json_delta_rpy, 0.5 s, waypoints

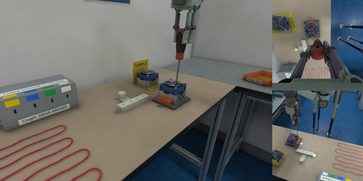R 667 -103 1078, 0 0 -100, -100 2 0, 33. Base. Camera 314 400 1128, 71 -59 -40, -64 -77 1

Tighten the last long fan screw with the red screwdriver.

{"arm": {"position": {"x": 1.5, "y": 0.1, "z": -0.4}, "rotation": {"roll": -0.2, "pitch": 0.3, "yaw": 69.9}, "grip": 0.19}}
